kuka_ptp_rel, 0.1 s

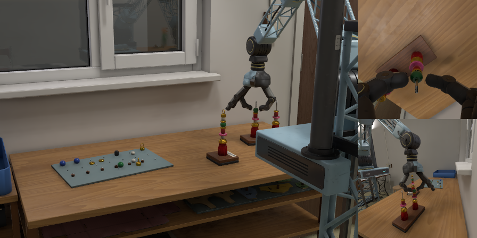R joints 23 41 14 94 -13 46 -45, 757 -154 148, 0 1 -100, 74 67 0, 28, tips 0 -27 157, 30 114 166, 0 24 160, -30 111 167. Torso joints 485. Base. Camera -875 940 629, 88 -39 -26, -41 -91 0

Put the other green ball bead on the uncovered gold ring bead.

PTP_REL {A1 0.15, A2 -0.92, A3 0.22, A4 -0.35, A5 0.31, A6 1.27, A7 -0.23}
GRIP(32.4)
SET_thumb({thumb_x 0.0, thumb_y -1.3, thumb_z 0.8})
SET_index({index_x 0.0, index_y 1.5, index_z -0.7})
SET_middle({middle_x 0.0, middle_y 1.3, middle_z -0.1})
SET_ring({ring_x 0.0, ring_y 1.7, ring_z -1.4})
